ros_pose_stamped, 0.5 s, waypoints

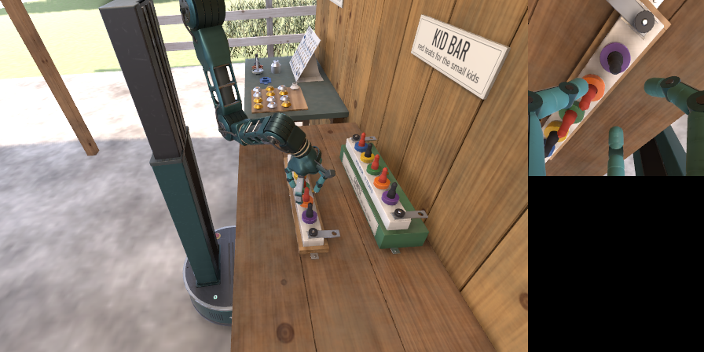R 319 -289 156, 1 0 -100, -100 -8 -1, 69, tips 0 -42 152, 37 22 152, -38 22 152. Base. Camera 155 -908 747, 5 77 -64, 99 -11 -5
pose: {position: {x: 0.3189, y: -0.2894, z: 0.1562}, orientation: {x: -0.734, y: 0.679, z: -0.004, w: 0.001}}
gripper: {position: 0.0694}
thumb: {thumb_x: 0.0000, thumb_y: -0.0425, thumb_z: 0.1523}
index: {index_x: 0.0372, index_y: 0.0215, index_z: 0.1521}
middle: {middle_x: -0.0377, middle_y: 0.0218, middle_z: 0.1520}
base: {forward: 0.0000, left: 0.0000, turn_left: 0.000}

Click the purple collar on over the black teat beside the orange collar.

pose: {position: {x: 0.2631, y: -0.2225, z: 0.2007}, orientation: {x: -0.734, y: 0.679, z: -0.002, w: 0.000}}
gripper: {position: 0.0696}
thumb: {thumb_x: 0.0000, thumb_y: -0.0427, thumb_z: 0.1524}
index: {index_x: 0.0379, index_y: 0.0221, index_z: 0.1522}
middle: {middle_x: -0.0374, middle_y: 0.0217, middle_z: 0.1521}
base: {forward: 0.0001, left: 0.0000, turn_left: 0.001}
